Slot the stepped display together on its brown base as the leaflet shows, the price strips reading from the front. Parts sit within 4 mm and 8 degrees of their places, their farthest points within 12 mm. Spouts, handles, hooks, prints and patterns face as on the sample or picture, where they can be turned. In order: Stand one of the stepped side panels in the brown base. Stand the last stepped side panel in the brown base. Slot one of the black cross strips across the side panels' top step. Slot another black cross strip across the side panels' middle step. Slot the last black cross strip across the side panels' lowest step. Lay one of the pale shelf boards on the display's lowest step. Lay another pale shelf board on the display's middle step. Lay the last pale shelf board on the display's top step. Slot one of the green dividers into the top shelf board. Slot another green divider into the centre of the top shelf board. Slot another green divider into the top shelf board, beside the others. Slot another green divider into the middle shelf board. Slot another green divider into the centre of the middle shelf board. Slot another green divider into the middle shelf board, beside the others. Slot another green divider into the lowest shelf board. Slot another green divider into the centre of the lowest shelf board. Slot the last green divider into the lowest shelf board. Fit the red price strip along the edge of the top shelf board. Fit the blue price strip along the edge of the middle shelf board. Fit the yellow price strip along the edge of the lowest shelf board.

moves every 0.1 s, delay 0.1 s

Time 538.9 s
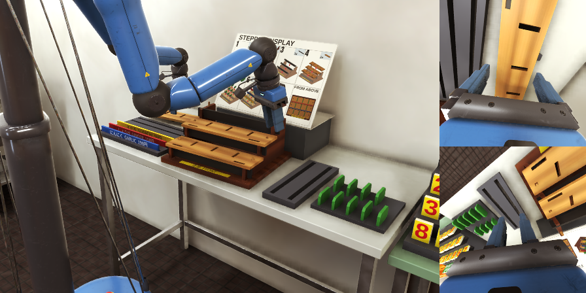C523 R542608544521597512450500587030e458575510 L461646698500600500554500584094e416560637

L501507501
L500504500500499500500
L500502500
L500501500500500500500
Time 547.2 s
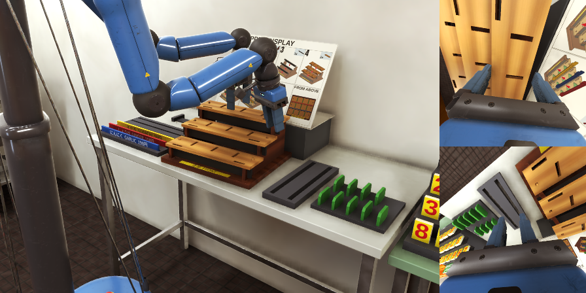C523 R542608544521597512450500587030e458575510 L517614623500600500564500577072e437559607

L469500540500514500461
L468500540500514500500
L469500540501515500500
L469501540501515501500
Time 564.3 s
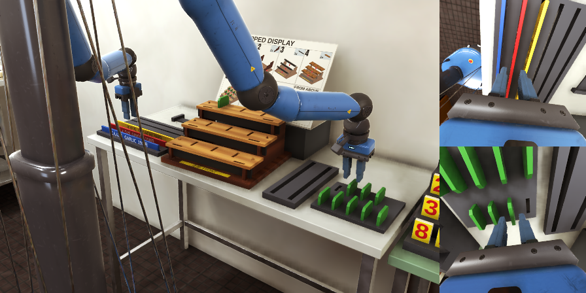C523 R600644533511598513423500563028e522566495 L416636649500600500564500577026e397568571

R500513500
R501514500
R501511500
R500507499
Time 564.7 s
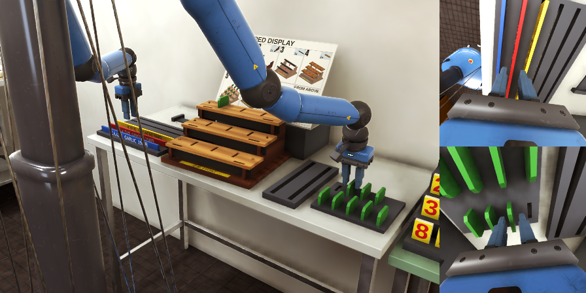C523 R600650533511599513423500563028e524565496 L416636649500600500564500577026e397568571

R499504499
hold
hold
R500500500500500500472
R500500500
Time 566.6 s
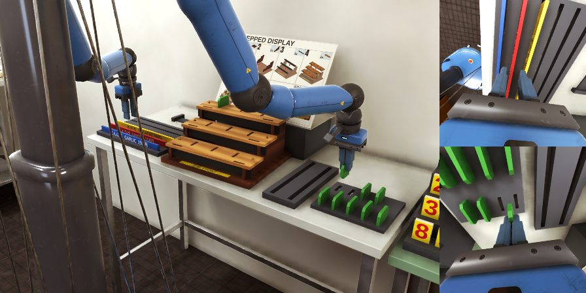C523 R594637541511598513422500563007e517568497 L416636649500600500564500577026e397568571

R473475542
R473475541500498500500
R473474540
R474474541501499501500
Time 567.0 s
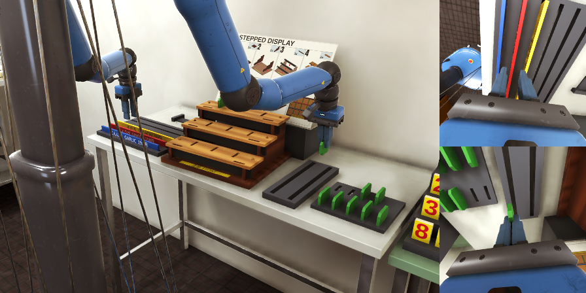C523 R582626559511599513421501561007e512569502 L416636649500600500564500577026e397568571

R474474541501498501500
R473475541
R473475542500498500500
R472478541
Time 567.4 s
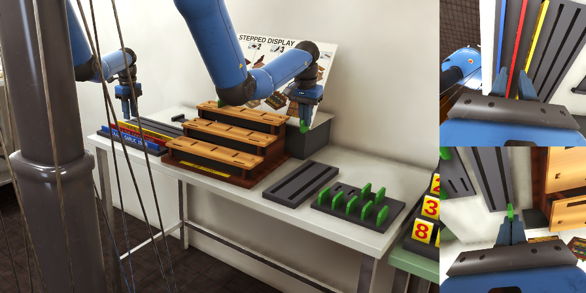C523 R567613579510598514419500559007e509566512 L416636649500600500564500577026e397568571

R469481540500499500500
R465487539
R462493539
R460498537
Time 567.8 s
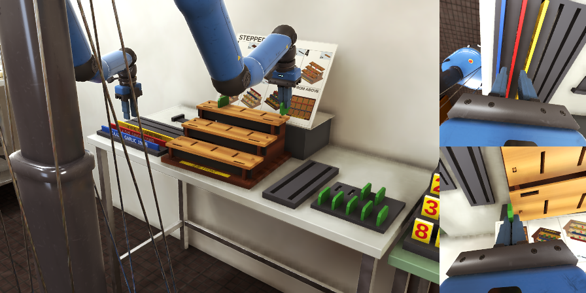C523 R552606596510599514418501558007e505563521 L416636649500600500564500577026e397568571

R459501536
R460502534
R463502531
R469502527
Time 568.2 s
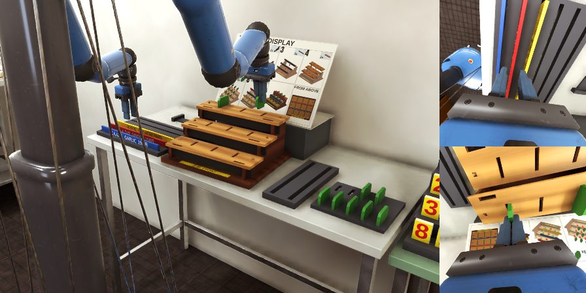C523 R534607611510599513418501558007e499559530 L416636649500600500564500577026e397568571

R475502521
R484505513
R492508506
R497507503
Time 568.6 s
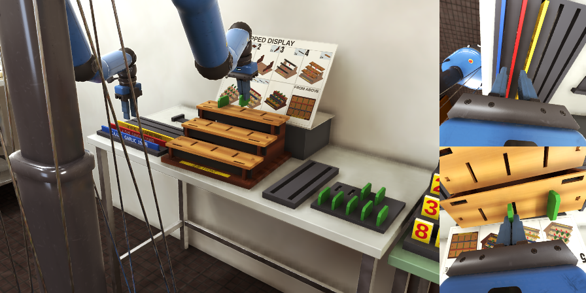C523 R524609619510599514418501558007e496557534 L416636649500600500564500577026e397568571

R499504501
R500502500
hold
hold
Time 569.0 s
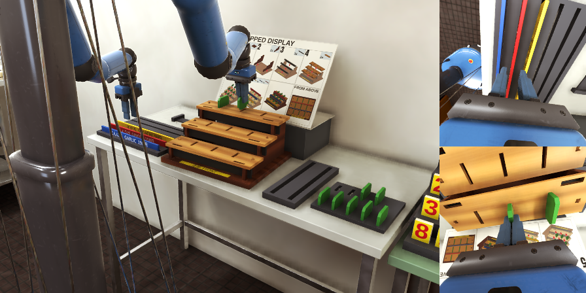C523 R523611619510599514418500558007e496557534 L416636649500600500564500577026e397568571

hold
R500501499
R500503498
R500505498
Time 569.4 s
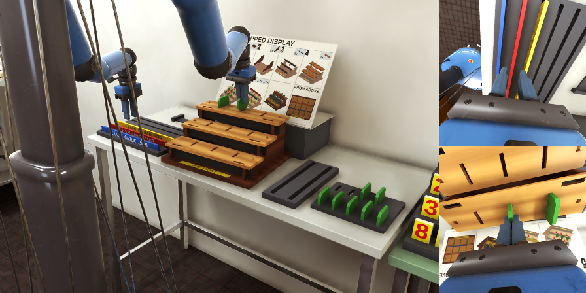C523 R523611619510599514418500558007e496557533 L416636649500600500564500577026e397568571

R500506499
R500507500
R500508499
R500509499
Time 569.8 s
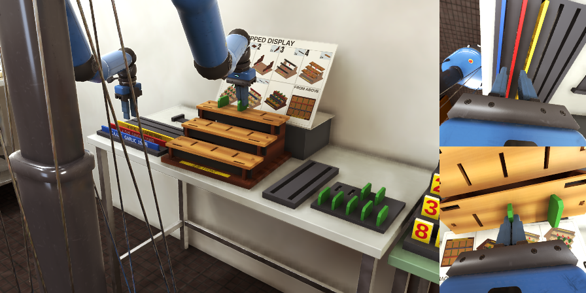C523 R523613619510598514418500558007e496557533 L416636649500600500564499577026e397568571

R500510499
R500509499
hold
hold
R500504499
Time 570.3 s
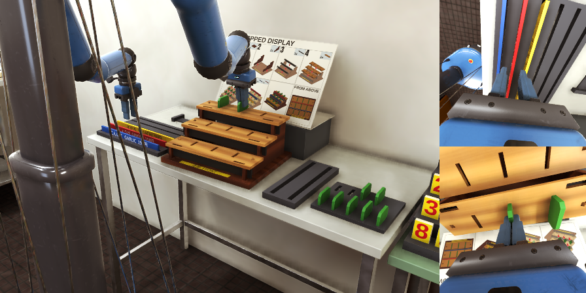C523 R523614619510598515418500558007e496557534 L416636649500600501564499577026e397568571

R500501499499500500521
hold
hold
hold
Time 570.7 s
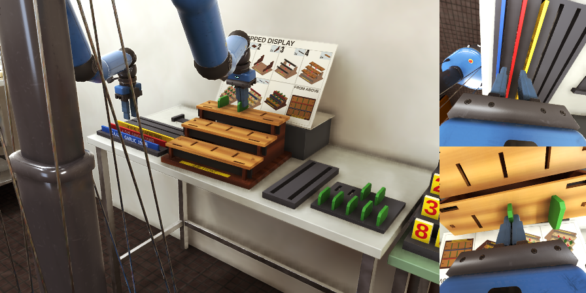C523 R523614619510599514418501558015e496557533 L416636649500600500564500577026e397568571

hold
hold
R499497500
R499490500
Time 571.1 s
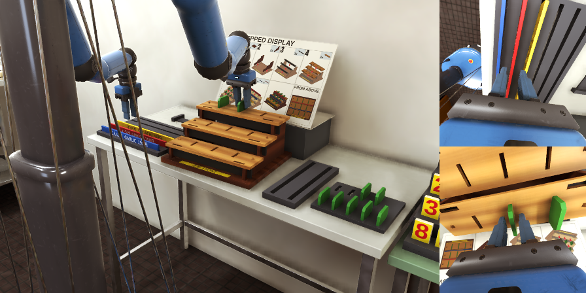C523 R523614619510599514418501558028e496557533 L416636649500600500564500577026e397568571

R501482499
R505479493
R511482486
R521491475
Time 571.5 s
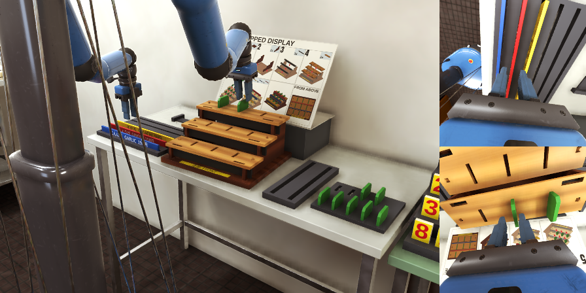C523 R526606616510598514418501558028e497558532 L416636649500600500564500577026e397568571

R530498465500501501500
R534501459
R535503458500501500500
R535505458
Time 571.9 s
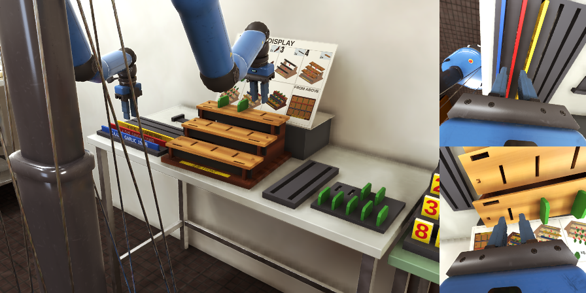C523 R541606600510599514419500559028e501564521 L416636649500600500564500577026e397568571

R534507459500501500500
R534511459
R534514459499501499500
R534516460
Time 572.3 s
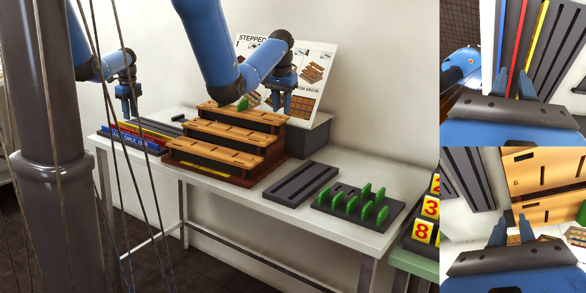C523 R557611582510599514420500560028e505568510 L416636649500600500564500577026e397568571

R533517461500501500500
R533519461500501500500
R533519461500501499500
R532519461500501500500
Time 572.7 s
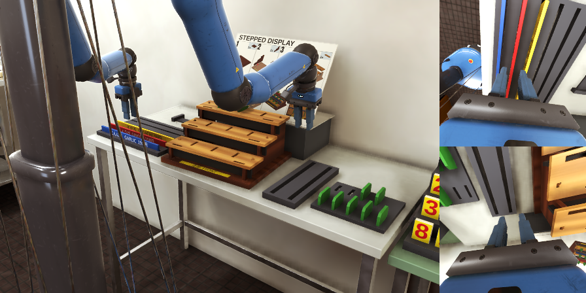C523 R571618567510599514420500561028e507570505 L416636649500600500564500577026e397568571

R532519461500501500500
R533519461
R533520461500501499500
R533519461500502499500
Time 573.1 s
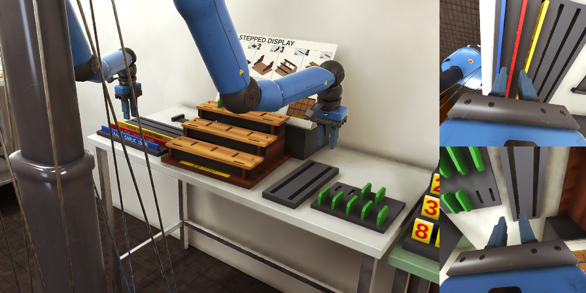C523 R586627551510598514421499561028e512569499 L416636649500600500564500577026e397568571

R532518461
R531518463499501500500
R529517466
R524515471500501499500
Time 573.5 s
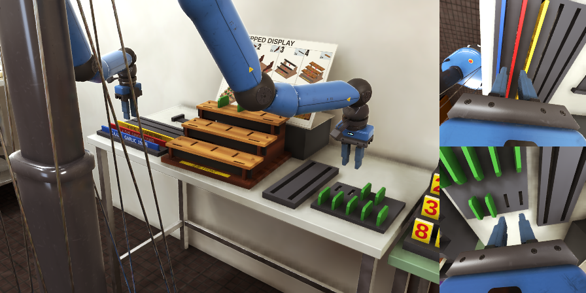C523 R601635534510599513422499563028e520567496 L416636649500600500564500577026e397568571

R518513478
R511512487
R505511494
R501508498
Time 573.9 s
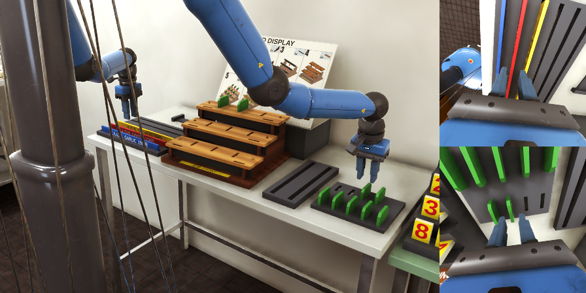C523 R608642526511598514423500564028e528563494 L416636649500600500564500577026e397568571

R500505499
R500502500
hold
hold
R500508500
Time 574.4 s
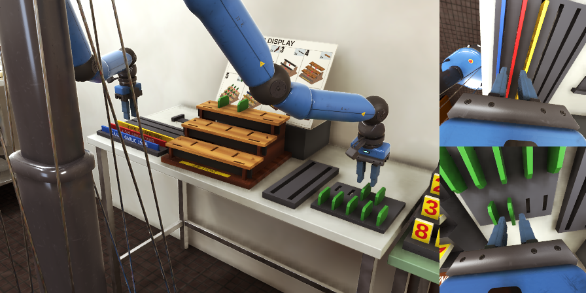C523 R608644526511598514423500564028e529562494 L416636649500600500564500577026e397568571

R500517500
R500517500
R500514500
R501508500
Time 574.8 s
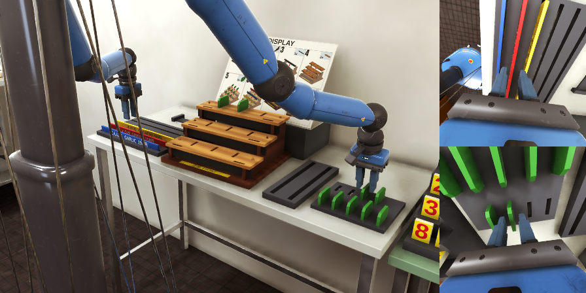C523 R608649526511598514423500564028e532560495 L416636649500600500564500577026e397568571

hold
hold
R499499499500500500472
hold
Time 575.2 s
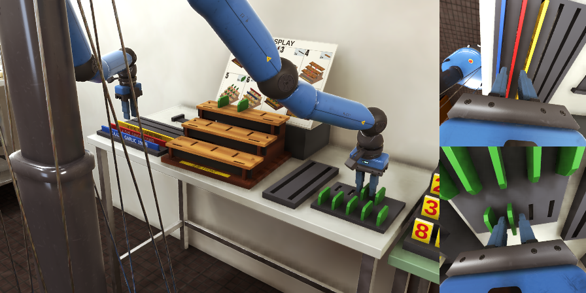C523 R608651526511598514423500564028e533559495 L416636649500600500564500577026e397568571

hold
hold
hold
hold
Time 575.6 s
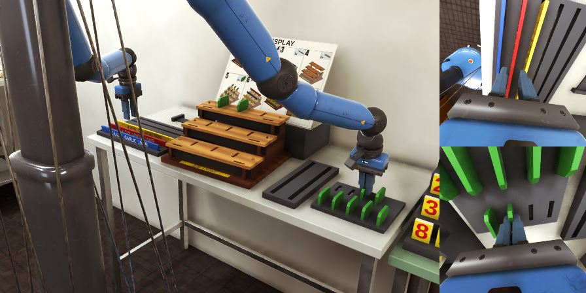C523 R608651526511598514423500563007e533559495 L416636649500600500564500577026e397568571

R500498500
R500490500
R499480502
R493474510
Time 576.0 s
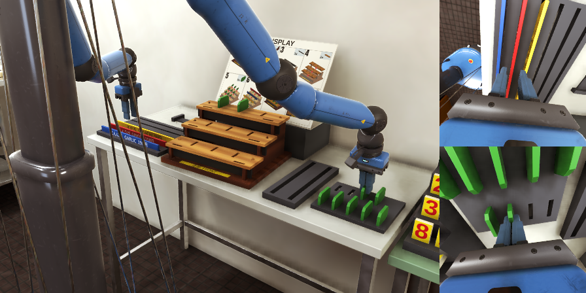C523 R608649526511598514423500564007e532560495 L416636649500600500564500577026e397568571

R486472519
R478474530500499500500
R473477539
R471479542500498501500
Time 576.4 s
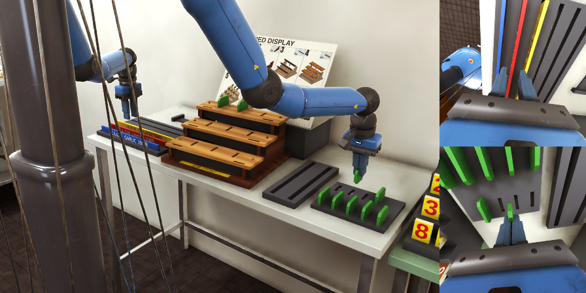C523 R601637536511598514422500563007e520566497 L416636649500600500564500577026e397568571

R470479542500498501500
R470479542
R471479542500498500500
R471478541
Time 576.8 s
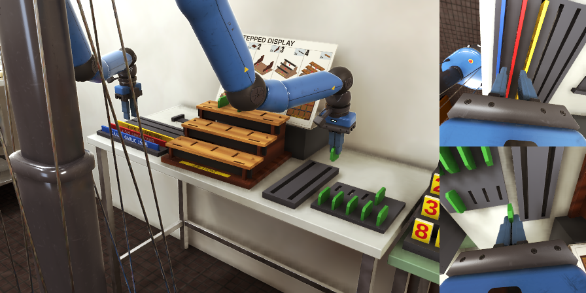C523 R588628552511599513421500562007e515568500 L416636649500600500564500577026e397568571

R471478541
R471479542501499501500
R471478542501498501500
R471478541500498500500
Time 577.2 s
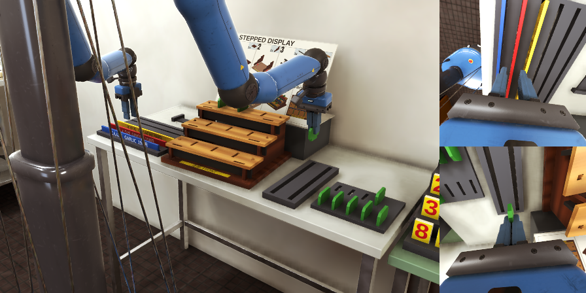C523 R575619570511598514420500560007e511568507 L416636649500600500564500577026e397568571

R470479541500498500500
R469482541
R467486541
R466491538
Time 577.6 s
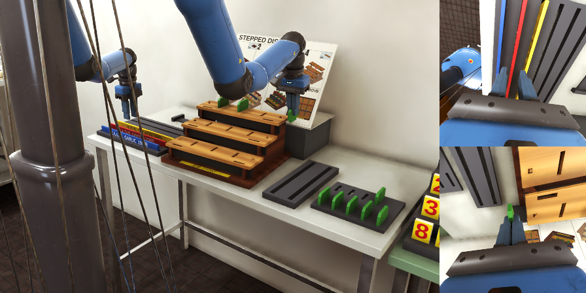C523 R558609590510598514419500558007e507564518 L416636649500600500564500577026e397568571

R466495534500499500500
R470498529
R477500522
R485503514
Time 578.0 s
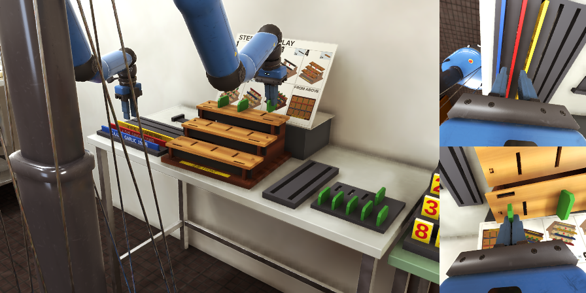C523 R545607603510599514418501557007e504562524 L416636649500600500564500577026e397568571

R492507507
R496507503
R499505501
hold
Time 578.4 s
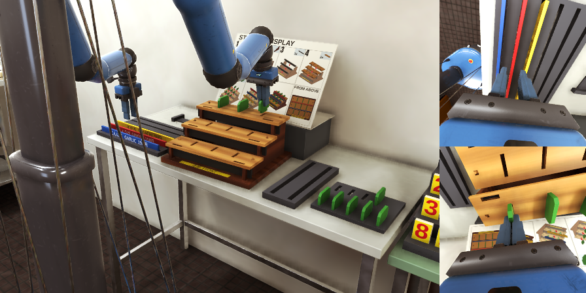C523 R540610607510598514418500557007e502561526 L416636649500600500564500577026e397568571

R500501499
R500500499
hold
hold
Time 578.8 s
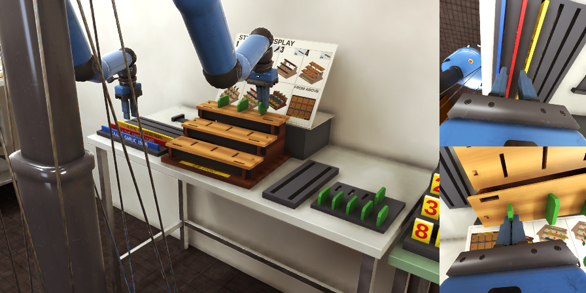C523 R540611607510598514418500557007e502561526 L416636649500600500564500577026e397568571

hold
R501502499
R501504499
R500506499
R499506500
